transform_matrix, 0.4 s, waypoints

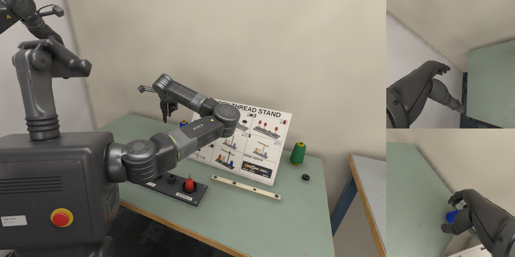R 565 -280 893, -1 0 -100, 99 -17 -1, 59, tips 15 10 125, 24 84 126, 7 84 126, -10 40 66, -21 39 59. L 517 134 1180, 0 0 -100, -100 0 0, 96, tips 15 12 123, 21 -106 124, 4 -106 125, -13 -107 122, -28 -104 102. Base. Camera -381 -319 1333, 88 -9 -47, -9 -100 1
right matrix: 0.169 0.986 -0.005 0.565 0.986 -0.169 0.002 -0.280 0.001 -0.006 -1.000 0.893; gripper: 0.059; thumb: 0.015 0.010 0.125; index: 0.024 0.084 0.126; middle: 0.007 0.084 0.126; ring: -0.010 0.040 0.066; little: -0.021 0.039 0.059
left matrix: 0.001 -1.000 -0.002 0.517 -1.000 -0.001 0.001 0.134 -0.001 0.002 -1.000 1.180; gripper: 0.096; thumb: 0.015 0.012 0.123; index: 0.021 -0.106 0.124; middle: 0.004 -0.106 0.125; ring: -0.013 -0.107 0.122; little: -0.028 -0.104 0.102
base: 0.000 0.000 0.000

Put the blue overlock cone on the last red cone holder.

right matrix: 0.416 0.909 -0.005 0.599 0.909 -0.416 0.001 -0.373 -0.001 -0.005 -1.000 0.872; index: 0.024 0.083 0.126; little: -0.022 0.039 0.059
left matrix: 0.000 -1.000 -0.003 0.517 -1.000 0.000 0.000 0.134 0.000 0.003 -1.000 1.180
